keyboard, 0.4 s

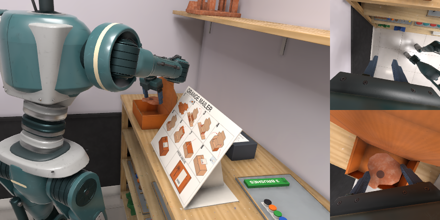R -22 464 1305, 18 95 24, 79 1 -62, 85. L -410 340 1284, 12 98 15, 21 13 -97, 40. Base. Camera 1408, 3 37 93, 100 -8 0

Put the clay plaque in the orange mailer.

R> f4 w4 x2
